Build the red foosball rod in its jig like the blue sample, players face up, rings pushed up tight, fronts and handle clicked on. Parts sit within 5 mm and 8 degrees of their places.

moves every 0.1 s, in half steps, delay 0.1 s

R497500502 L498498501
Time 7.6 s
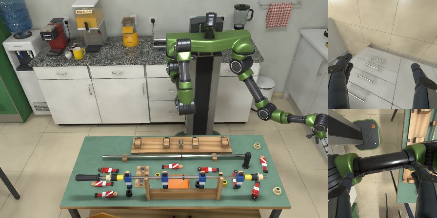C540 R521707580500600500505500400126t500425646i512574647m488574647e524732535 L746818527536588468502533594126t500575645i512426647m488426647e669789587

R497498502 L498494501
R497492502e500496500 L498490501e500492497
R497484502e500488500 L498482501e499484498
R497474502e500478500 L498472501e500474500
R498466504e501470502 L498464501e500464500
R498458504e501462502 L498454501e500454500
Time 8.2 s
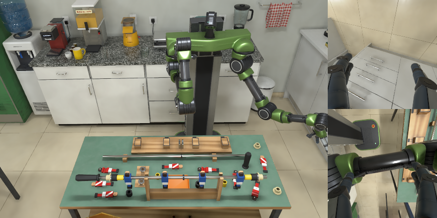C540 R520705580500600500505500400126t500425646i512574647m488574647e524730535 L746815527536588468501533594126t500575645i512426647m488426647e669787587

R500450503e501452502 L498446501e500448500
R498442501e500444500 L500438503e500444497
R497436502e499440498 L498434504e502444496
R497436502e499440498 L497434502e502444496
R497442502e500444500 L497440502e500446497
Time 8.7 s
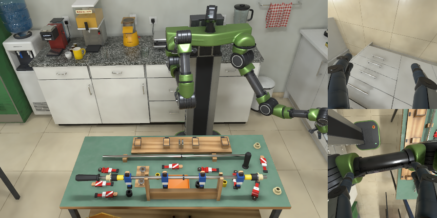C540 R521695580500600500505500400126t500425646i512574647m488574647e524720535 L746805527536588468502533594126t500575645i512426647m488426647e669777587

R497446502e500450500 L498444501e500446497
R497448502e500450500 L498446501e500446497
R497448502e500452500 L498448501e500446497
R497448502e500450500 L498446501e499446498
R497448502e500452500 L497446502e499446498
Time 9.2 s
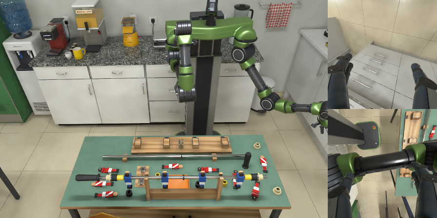C540 R520683580500600500505500400126t500425646i512574647m488574647e524708535 L746793527536588468501533594126t500575645i512426647m488426647e669766587

R497446502e500450500 L497444502e499446498
R497446502e500450500 L497444502e499446498
R498448504e500452500 L498446501e500446497
R498448504e500452500 L498446501e500446497
R498450504e500452500 L498446501e502446499
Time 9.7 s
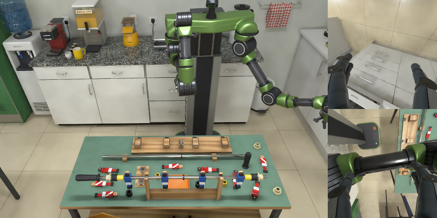C540 R520672580500600500505500400126t500425646i512574647m488574647e524697535 L746782527536588468501533594126t500575645i512426647m488426647e669755587

R497448502e500452500 L500446503e500446500
R497448502e500452500 L498446504e500446500
R497446502e500450500 L497442502e500444497
R497446502e500450500 L497442502e500444497
R497446502e500450500 L498444501e500444497
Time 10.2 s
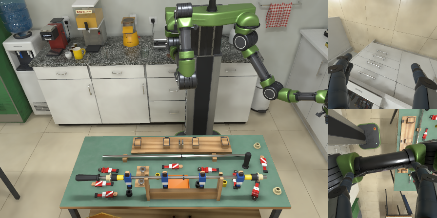C540 R521661580500600500505500400126t500425646i512574647m488574647e524686535 L746771527536588468501533594126t500575645i512426647m488426647e669745587

R497444502e500448500 L498444501e500444497
R497446502e500450500 L498444501e500444497
R497448502e500452500 L498446501e499446498
R497448502e500452500 L497444502e500446497
R497450502e500452500 L497446502e499446498
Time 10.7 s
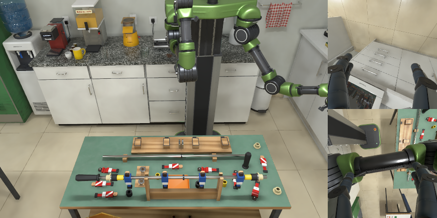C540 R521650580500600500505500400126t500425646i512574647m488574647e524675535 L746760527536588468501533594126t500575645i512426647m488426647e669733587

R498448504e500452500 L497444502e499446498
R498448504e500450500 L497446502e500446497
R498446504e500450500 L498446501e500446497
R497448502e500452500 L500446503e500446497
R497448502e500452500 L500446503e500446497
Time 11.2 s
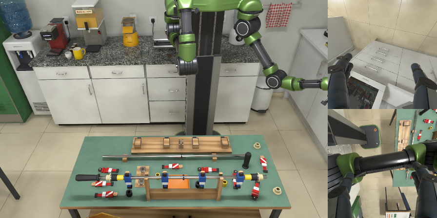C540 R521639580500600500505500400126t500425646i512574647m488574647e524664535 L746749527536588468501533594126t500575645i512426647m488426647e669723587

R497448502e500452500 L498446504e500446497
R497448502e500450500 L497444502e500446497
R497448502e500452500 L497446502e500446497
R497448502e500452500 L497446502e500446497
R497450502e500454500 L497448502e499446498
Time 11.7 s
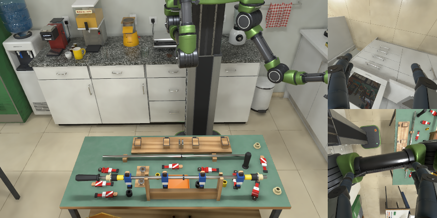C540 R521629580500600500505500400126t500425646i512574647m488574647e524653535 L746739527536588468501533594126t500575645i512426647m488426647e669712587

R495456504e498460501 L497452502e499446498
R497464505e500468503 L498460501e497452500
R497472505e500476503 L498470501e499462498
R497482502 L498480501
hold
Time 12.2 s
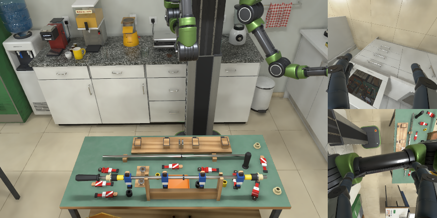C540 R521620580500600500505500400126t500425646i512574647m488574647e524645535 L746730527536588469501533594126t500575645i512426647m488426647e669702587

hold
R497496502 L497494502
hold
hold
hold
